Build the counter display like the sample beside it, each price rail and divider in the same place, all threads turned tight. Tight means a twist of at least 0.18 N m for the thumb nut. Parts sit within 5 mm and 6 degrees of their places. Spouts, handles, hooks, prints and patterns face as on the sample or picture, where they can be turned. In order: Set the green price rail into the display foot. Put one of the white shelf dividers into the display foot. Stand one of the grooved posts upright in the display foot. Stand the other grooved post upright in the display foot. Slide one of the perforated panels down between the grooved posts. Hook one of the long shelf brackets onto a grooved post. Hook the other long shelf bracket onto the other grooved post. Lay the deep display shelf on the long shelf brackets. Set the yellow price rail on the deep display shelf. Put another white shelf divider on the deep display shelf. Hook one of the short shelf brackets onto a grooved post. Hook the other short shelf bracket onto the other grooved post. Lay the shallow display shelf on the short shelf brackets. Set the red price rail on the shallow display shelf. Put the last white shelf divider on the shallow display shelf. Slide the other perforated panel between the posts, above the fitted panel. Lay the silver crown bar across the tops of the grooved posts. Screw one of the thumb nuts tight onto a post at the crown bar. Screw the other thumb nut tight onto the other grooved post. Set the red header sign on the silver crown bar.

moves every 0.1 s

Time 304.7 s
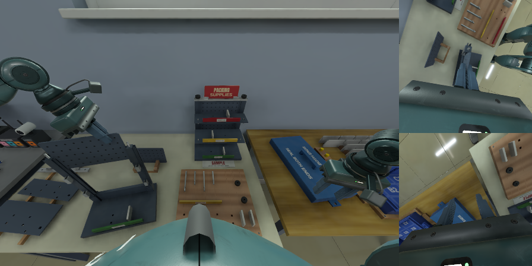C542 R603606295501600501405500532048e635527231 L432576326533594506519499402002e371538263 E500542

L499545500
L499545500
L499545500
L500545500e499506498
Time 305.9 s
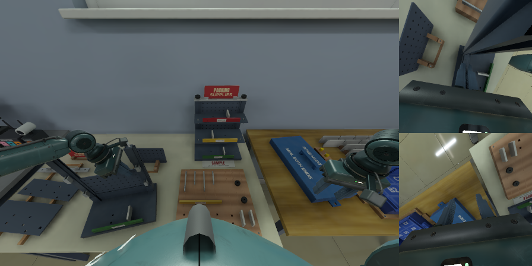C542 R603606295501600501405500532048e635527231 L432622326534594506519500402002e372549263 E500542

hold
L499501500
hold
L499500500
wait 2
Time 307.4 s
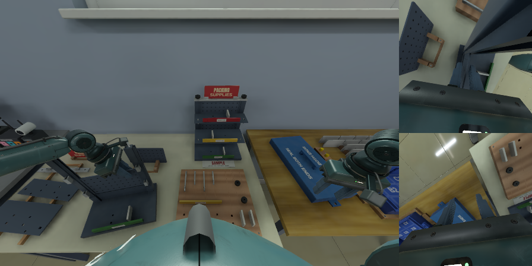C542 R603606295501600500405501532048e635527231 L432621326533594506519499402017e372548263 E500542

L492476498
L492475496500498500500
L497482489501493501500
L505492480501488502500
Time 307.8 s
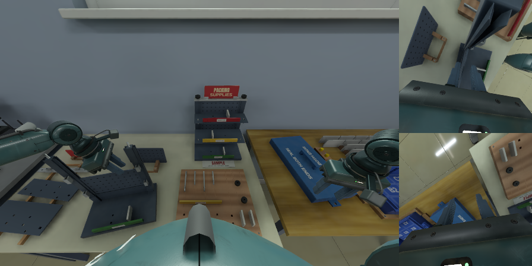C542 R603606295501600500405501532048e635527231 L429611323532594508524500403023e370545257 E500542

L515505473501482504500
L525514470502477504500
L534520476504474503500
L538524484505473502500
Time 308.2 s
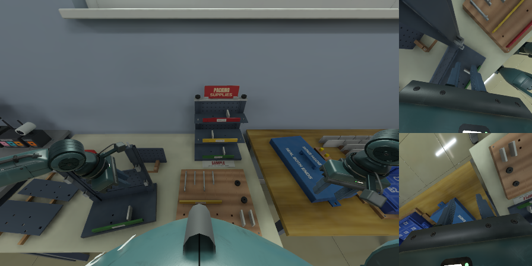C542 R603606295501600501405500532048e635527231 L438616312522595521553506416023e369546255 E500542

L542526496505473500500
L543526505506472499500
L543525514507473498500e534539548
L542524520507474497500
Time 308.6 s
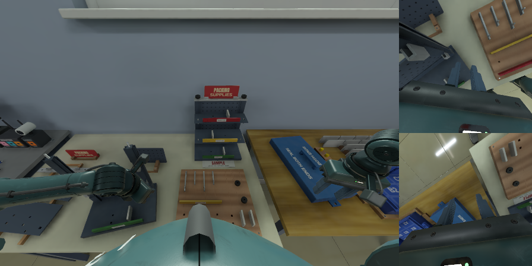C542 R603606295501600501405501532048e635527231 L457628312511593536582512444023e380561273 E500542

L540522527506476496500
L537521531505478495500
L534520536504480495500
L531519538504481494500
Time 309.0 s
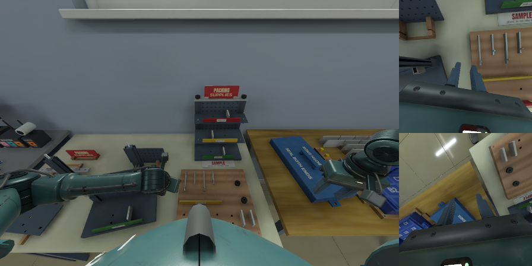C542 R603606295501600501405501532048e635527231 L474637325503589545597509475023e399576286 E500542

L527516537504484494500e535516516
L521515533503486495500
L514512526502490496500
L508510516501494496500
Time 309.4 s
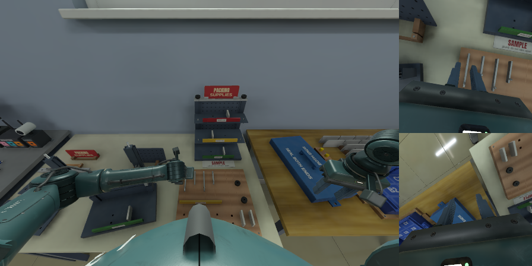C542 R603606295501600500405501532048e635527231 L484644339500587549600502497023e413583291 E500542

L503505508501497498500
hold
hold
hold
hold
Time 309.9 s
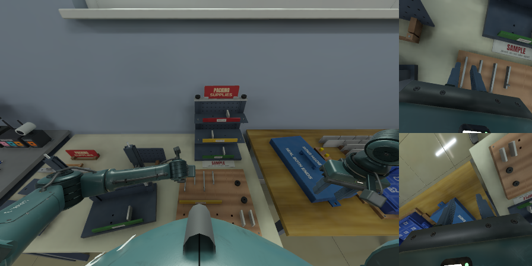C542 R603606295501600501405500532048e635527231 L485645341500587550600501499023e414584291 E500542

L501508500
L502517500500500499500
L502522499
L501522499
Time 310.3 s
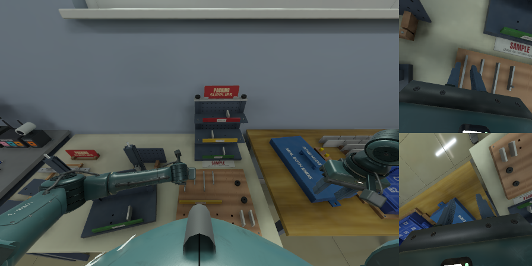C542 R603606295501600501405500532048e635527231 L485651341500587550600500500023e416586290 E500542

L501519500
L500513500
L500507500
hold
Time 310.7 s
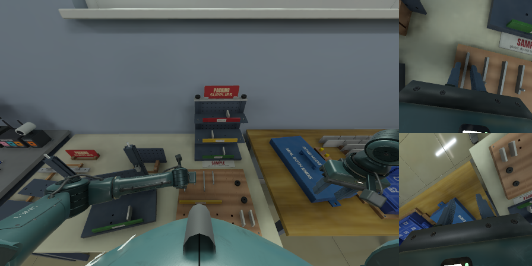C542 R603606295501600501405501532048e635527231 L486657341500587550600500499023e417588288 E500542

hold
L499499500500500500477
hold
L500500500
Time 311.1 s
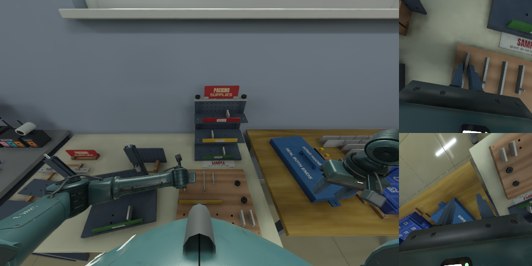C542 R603606295501600501405500532048e635527231 L485657341501587550600500499009e417588288 E500542

hold
hold
L500500500
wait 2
L500492500e498494504
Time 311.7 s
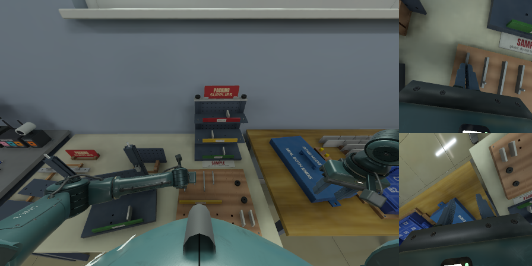C542 R603606295501600501405500532048e635527231 L485657340500587550600500499004e417588288 E500542

L500482500
L500473500
L500468499
L500463494
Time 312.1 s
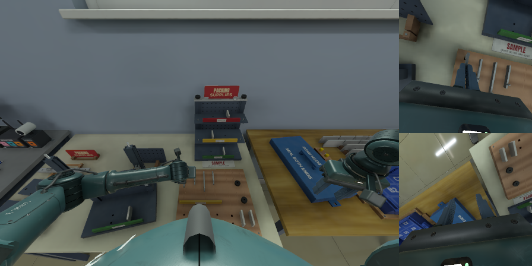C542 R603606295501600500405500532048e635527231 L485645340501587550600500499004e415585290 E500542

L500461487e490487505
L500463477e490488504
L500466469
L500470467
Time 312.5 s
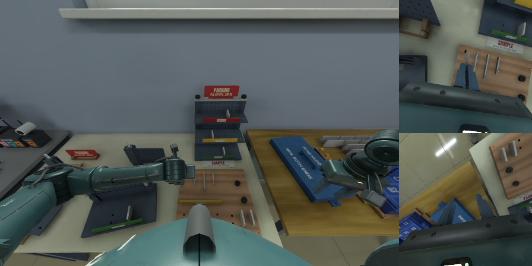C542 R603606295501600500405500532048e635527231 L485629329501587550600500499004e411580292 E500542

L500474471
L500481479
L500488487
L500495494
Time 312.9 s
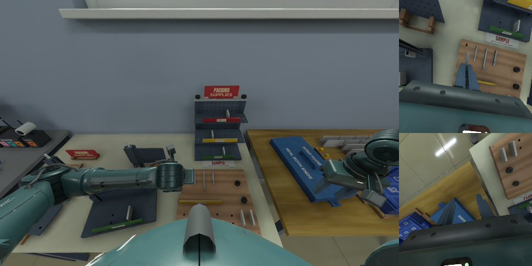C542 R603606295501600501405500532048e635527231 L485621321501587550600500499004e409579291 E500542

L501498498
hold
L500500500
hold
B499502500
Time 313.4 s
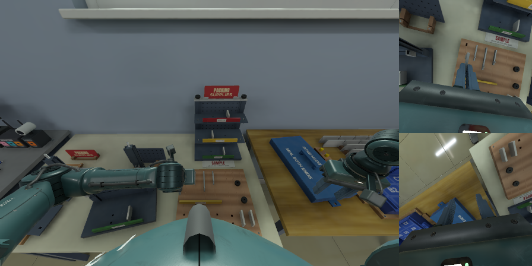C542 R603606295501600501405500532048e635527231 L485621321501587550600500499004e410579291 E500542

B497506500
B495511500
B494515500
B492518500
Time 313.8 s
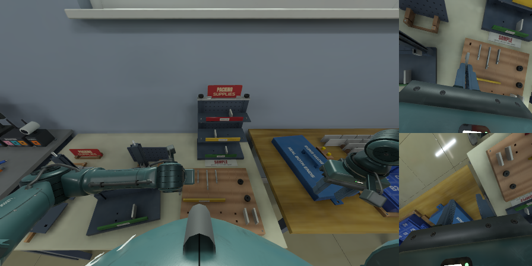C542 R603606295501600501405500532048e636527232 L485621321500587550600500499004e411579292 E500542

B490521501
B488525501
B487529500
B486531500
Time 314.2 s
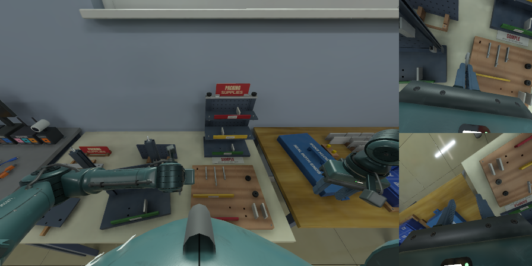C542 R603606295501600501405500532048e637527232 L485621321500587550600500499004e411579292 E500542

B485533500
B484535500
B483536501
B483537501
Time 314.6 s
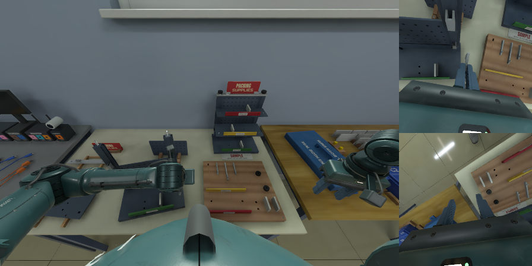C542 R603606295501600501405501532048e637527232 L485621321501587550600500499004e412579292 E500542

B483538500
B483538500
B483538501
B483537501
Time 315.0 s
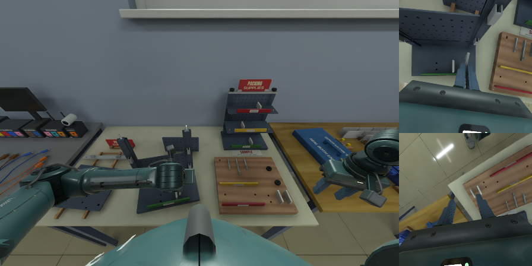C542 R603606295501600501405500532048e637527232 L485621321501587550600500499004e412579292 E500542

B484535500
B485533500
B486531500
B487528500
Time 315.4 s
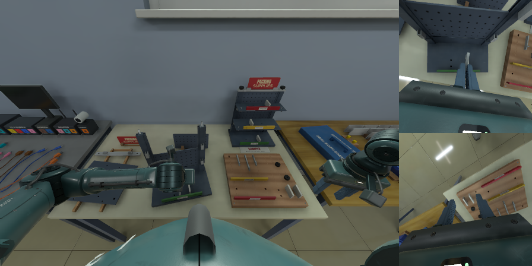C542 R603606295501600501405501532048e637527232 L485621321501587550600500499004e411579292 E500542

B489525500
B490522501
B492518501
B493514500
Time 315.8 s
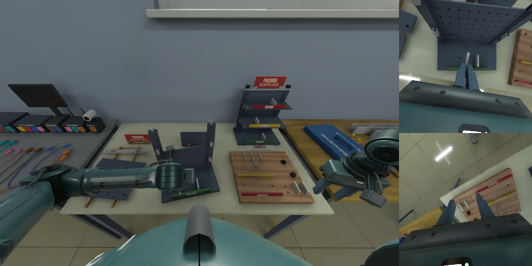C542 R603606295501600501405501532048e636527232 L485621321501587550600500499004e411579292 E500542

B495510500
B497507500
hold
hold
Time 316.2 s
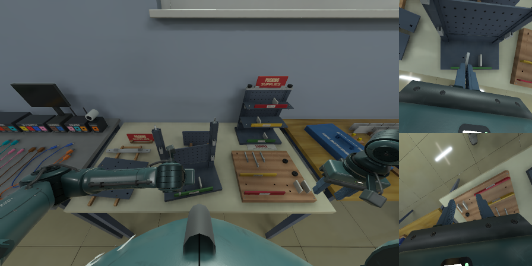C542 R603606295501600501405501532048e635527231 L485621321501587550600500499004e410579291 E500542

hold
hold
hold
L499500501
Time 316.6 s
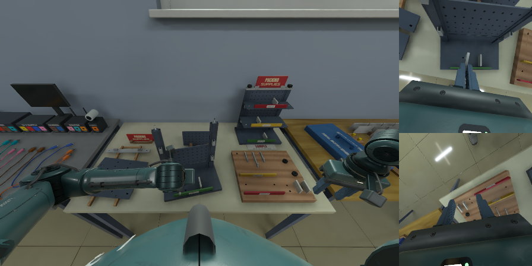C542 R603606295501600501405501532048e635527231 L485621321501587550600500499004e410579291 E500542

L493498504500498500500
L485495509500496500500
L476493514500494500500
L469491519500493500500
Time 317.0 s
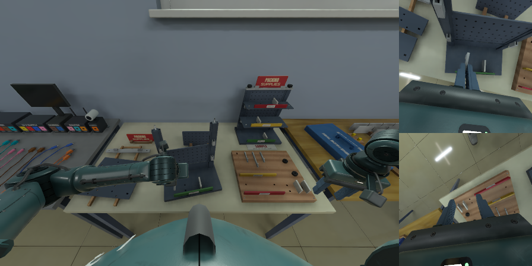C542 R603606295501600501405500532048e635527231 L477619326497587550600500506004e405577290 E500542

L466491521500492500500
L467493520500492500500
L475501517500493500500
L483510514500495500500e493496496
